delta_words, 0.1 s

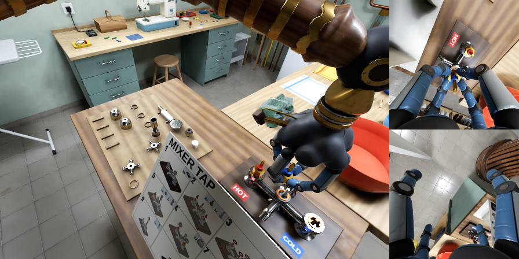R 298 246 -368, 0 100 0, -41 0 91, 195, tips 0 -110 179, 109 0 179, 0 109 179, -109 0 179. L 238 380 232, -1 100 0, -41 0 91, 23, tips 0 22 178, 23 0 179, 1 -21 178, -23 0 178. Base. Camera 569, 3 71 70, 100 -4 0

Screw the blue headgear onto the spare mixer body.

R right 0 tipaway 0 L right 39 down 11 near 34 ccw 8 tipright 1 close 14t500489494i482502491m499516491r517502491 B500500500
